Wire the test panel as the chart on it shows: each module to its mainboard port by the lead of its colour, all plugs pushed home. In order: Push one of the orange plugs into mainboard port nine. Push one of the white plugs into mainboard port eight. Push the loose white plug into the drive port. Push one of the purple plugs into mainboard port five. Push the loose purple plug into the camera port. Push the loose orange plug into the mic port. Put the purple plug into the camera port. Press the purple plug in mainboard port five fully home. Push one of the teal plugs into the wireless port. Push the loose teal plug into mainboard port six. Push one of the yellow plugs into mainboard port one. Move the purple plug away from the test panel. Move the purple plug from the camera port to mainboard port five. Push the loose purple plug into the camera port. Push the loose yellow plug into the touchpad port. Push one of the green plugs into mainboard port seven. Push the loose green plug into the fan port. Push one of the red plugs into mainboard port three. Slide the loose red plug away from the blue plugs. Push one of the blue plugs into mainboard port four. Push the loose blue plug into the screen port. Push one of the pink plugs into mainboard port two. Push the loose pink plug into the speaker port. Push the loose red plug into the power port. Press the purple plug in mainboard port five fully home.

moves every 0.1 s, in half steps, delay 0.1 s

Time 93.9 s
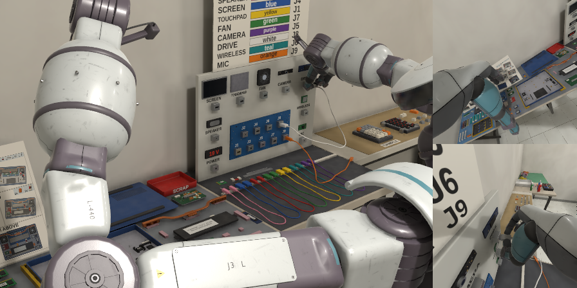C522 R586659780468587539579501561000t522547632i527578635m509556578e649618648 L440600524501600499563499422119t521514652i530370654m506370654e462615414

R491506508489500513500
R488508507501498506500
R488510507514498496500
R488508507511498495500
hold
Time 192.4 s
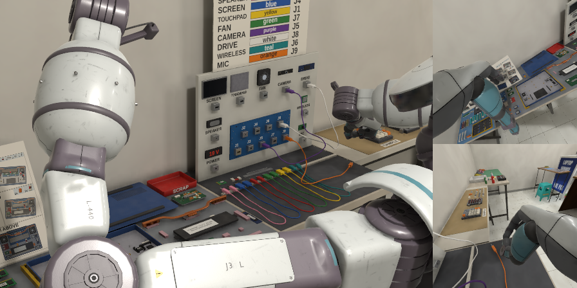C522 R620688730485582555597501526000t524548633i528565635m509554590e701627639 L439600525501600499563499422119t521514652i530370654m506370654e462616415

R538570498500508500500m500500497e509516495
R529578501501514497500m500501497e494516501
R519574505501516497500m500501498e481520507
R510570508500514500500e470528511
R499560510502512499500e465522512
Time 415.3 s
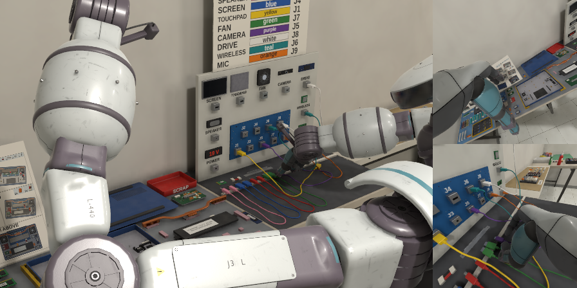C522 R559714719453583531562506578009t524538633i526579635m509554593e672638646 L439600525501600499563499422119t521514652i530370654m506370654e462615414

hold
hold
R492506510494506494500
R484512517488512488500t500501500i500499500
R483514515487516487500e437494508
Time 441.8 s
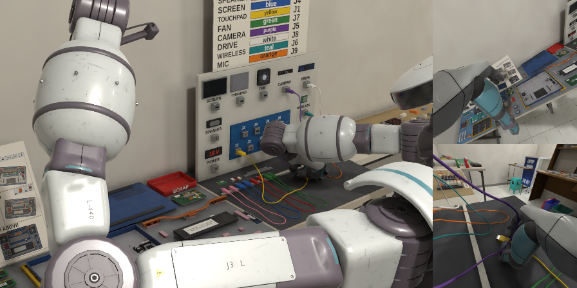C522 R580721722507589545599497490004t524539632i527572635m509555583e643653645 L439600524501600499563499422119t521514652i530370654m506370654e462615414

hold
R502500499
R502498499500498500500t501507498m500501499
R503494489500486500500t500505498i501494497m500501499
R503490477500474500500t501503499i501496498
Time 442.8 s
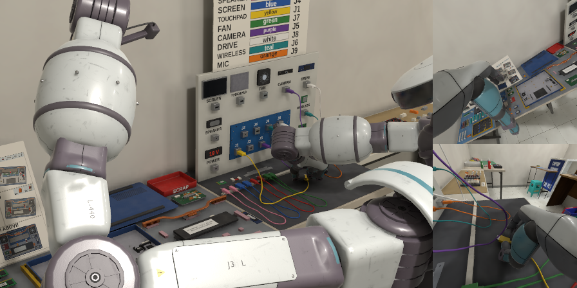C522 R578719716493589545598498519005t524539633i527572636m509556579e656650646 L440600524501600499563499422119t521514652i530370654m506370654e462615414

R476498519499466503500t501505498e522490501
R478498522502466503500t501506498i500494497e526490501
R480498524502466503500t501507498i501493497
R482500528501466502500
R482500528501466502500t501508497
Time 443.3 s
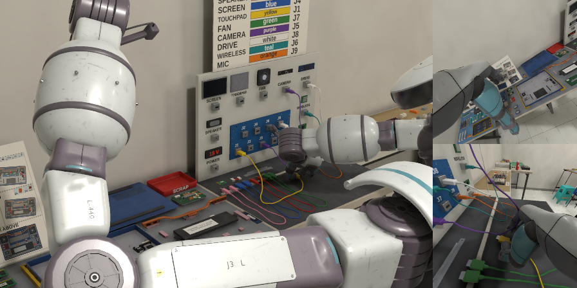C522 R570719720478589541587499549004t524539633i527572636m509556579e662648646 L440600524501600499563499422119t521514652i530370654m506370654e462615414

R482500528502466503500i501492496
R484500528502470503500
R485500530499482503500e503492501
R483500526499492503500
R485502518501498502500
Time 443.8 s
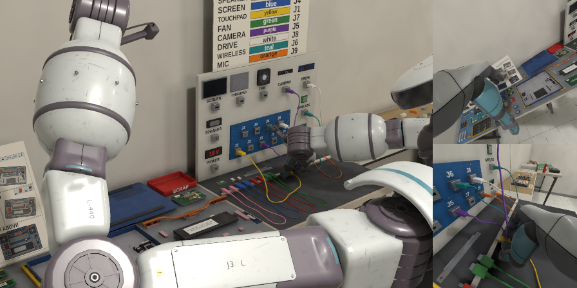C522 R565719728467589533571500571004t524540633i527572636m509556579e666646646 L440600524501600499563499422119t521514652i530370654m506370654e462615414

R493506511
Rt501506498i501495497m500499503
Rt501502500i500501499m500500507
Rt501500500i500505499m500497510
Rm500499510
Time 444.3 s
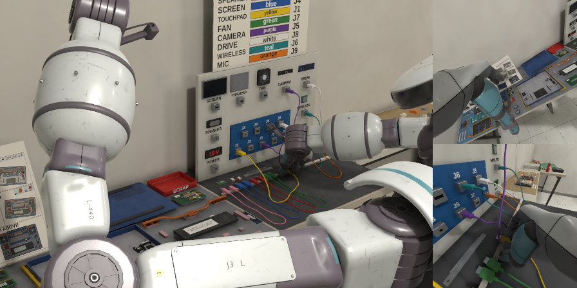C522 R563719730466588533570500571004t524540633i527573635m509555582e663647646 L439600524501600499563499422119t521514652i530370654m506370654e462615414

Rt500499500i499504500m500500507
Rt500499501m500501504
R499502498503508505500i500500501
R500504496506514510500
R499504494508516514500
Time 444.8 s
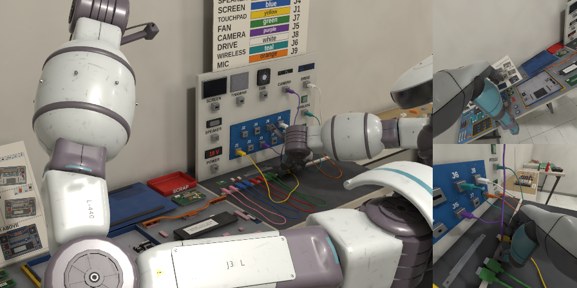C522 R563720730466587535572500569007t524539634i526578635m509554593e663647646 L439600524501600499563499422119t521514652i530370654m506370654e462615414

R497506495506516513500
R498504497502510508500t500501499
Ri499500500
hold
hold
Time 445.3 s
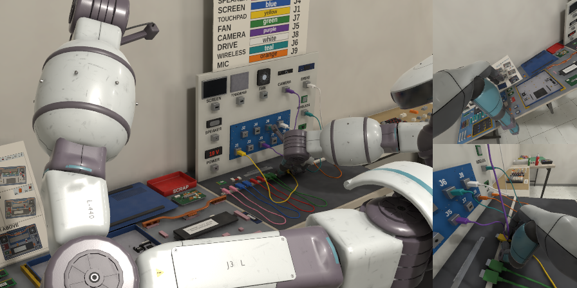C522 R563720730463583542579504562006t524539633i526577635m509554593e663650646 L439600524501600499563499422119t521514652i530370654m506370654e462615414

hold
R497504499503510501500
R496504500503520501500i500501500
R494504501502524499500e459502502
R497504502502522499500
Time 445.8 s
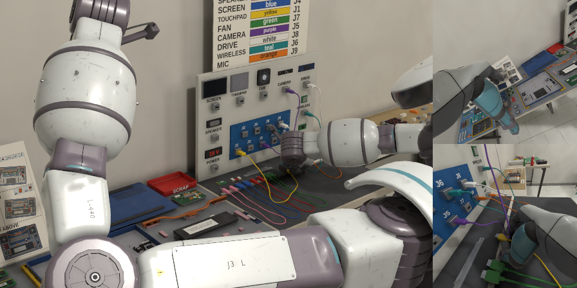C522 R563720730466582546583503556006t524539633i526577635m509554593e660651645 L440600524501600499563499422119t521514652i530370654m506370654e462615414

R498504504501514497500t500499501
R500504504499506498500
R500504504t501498502
Rt501500502i500499500
Rt501503501i501495500
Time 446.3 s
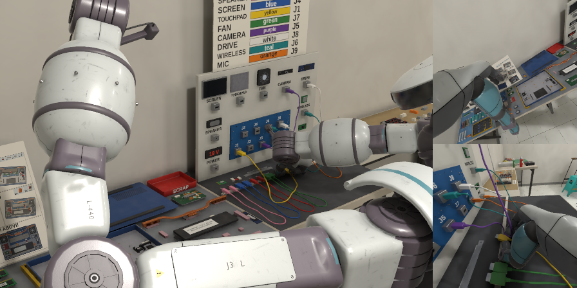C522 R562720730471582549588503547006t523540632i526578635m509554593e655651646 L440600524501600499563499422119t521514652i530370654m506370654e462615414

Rt501504501
Rt501499501i499500500
Rt501504499i500496498m500500499
Rt502508497i502491496m500499496
Rt502512495i502488494
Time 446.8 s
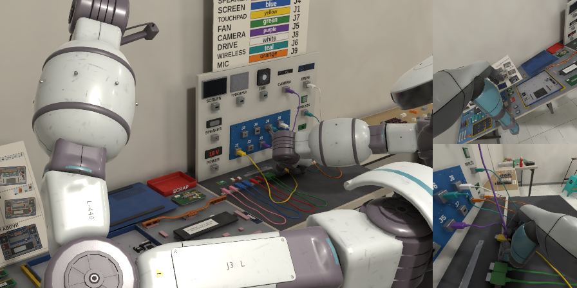C522 R562720730471582549588503547003t524542632i527575635m509554592e655651646 L440600524501600499563499422119t521514652i530370654m506370654e462615414

Rm500500496
Rm500500496
Ri502489495m500500496
Rm500500496
Rm500500496
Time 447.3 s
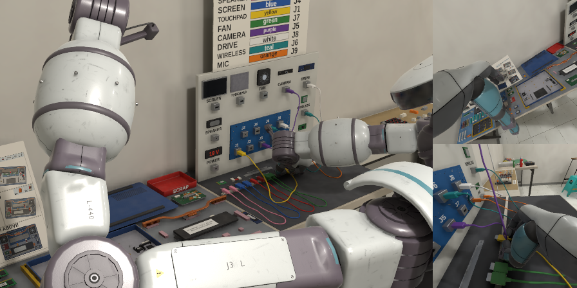C522 R562720730471582549588503547001t524543631i527574635m509553586e655651646 L439600524501600499563499422119t521514652i530370654m506370654e462615414

hold
Rt502511496m500500497
R500502504
R500500504m500501498
R501496502
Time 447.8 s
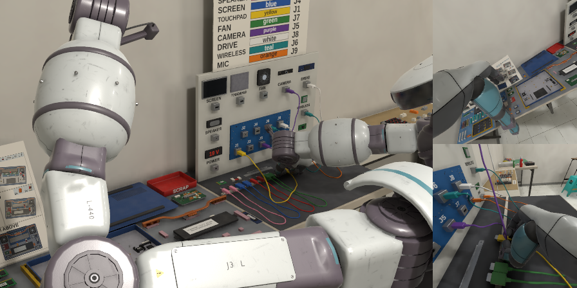C522 R562720730472582549588502547001t524543632i527574635m509554580e655651646 L439600524501600499563499422119t521514652i530370654m506370654e462615414

R503492498m500502498
R510492489
R517494478
R525496468
R533496461e546492498
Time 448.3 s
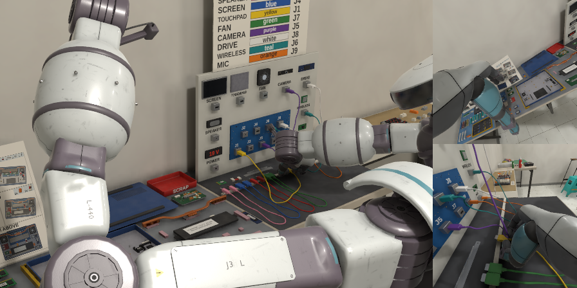C522 R566718725472582550588502547002t524543632i527574635m509556579e660651646 L439600524501600499563499422119t521514652i530370654m506370654e462615414

R540496450e555490497
R545494443500498500500e562490495
R541486433e561490493
R532470429500496500500e554484493
R508448437497494499500e536478497
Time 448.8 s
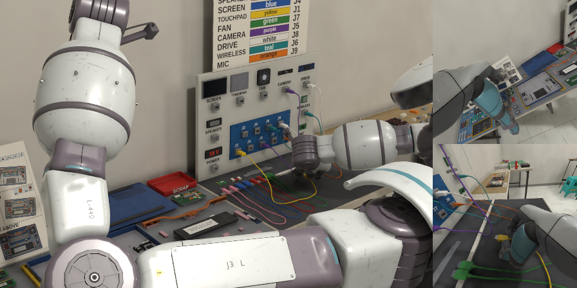C522 R577714709470581550587502549002t524543632i527574635m509556578e676647644 L440600525501600499563499422119t521514652i530370654m506370654e462615414

R484428451497494499500e511474503
R468418463499494498500e488472507
R461414474499496498500e482470509
R459414483497496499500e473470509
R459414487499494498500e475472508
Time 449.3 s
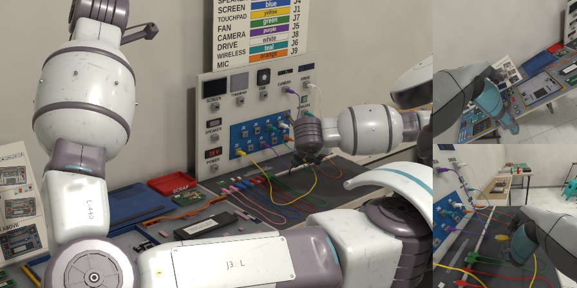C522 R569693699468582548585502553002t524543632i527574635m509556578e674640646 L439600525501600499563499422119t521514652i530370654m506370654e462615414

R460412492500494500500e470466509
R457414495500494500500e467466508
R452418506500494500500e460468508
R447426516500496500500e453470507
R440436529500496500500e446472507
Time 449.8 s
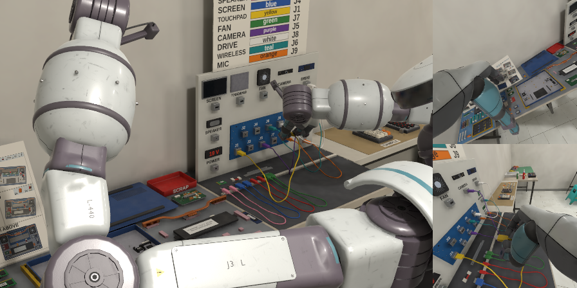C522 R557670700466582546582502557002t524543632i527574635m509556578e664631648 L440600524501600499563499423119t521514652i530370654m506370654e462615414

R437448543500494500500e442478505
R436464557500494500500e437480503
R436474564501494502500
R441484564
R446488561503498501500
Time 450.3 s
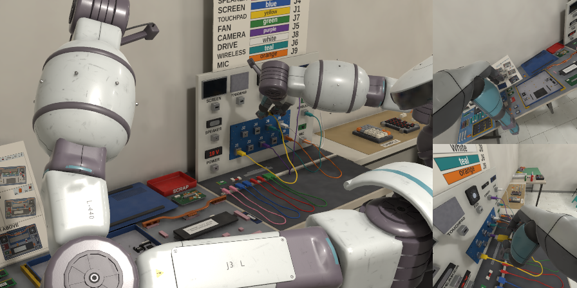C522 R539661714464583543579503561002t524543632i527574635m509556578e647627648 L439600525501600499563499422119t521514652i530370654m506370654e462615414

R453494554e443494495
R461498547e450488495
R470500539
R478502530
R489500516
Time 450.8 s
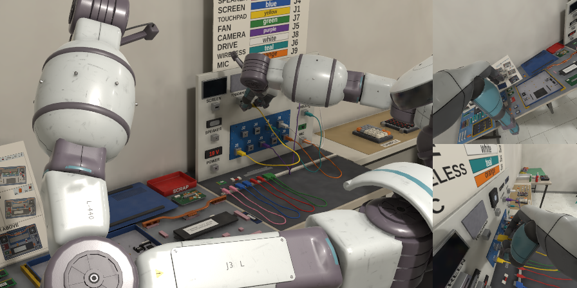C522 R529660726464583543579502561002t524543632i527574635m509556578e633625647 L439600524501600499563499422119t521514652i530370654m506370654e462615414

R498502504
hold
hold
hold
hold
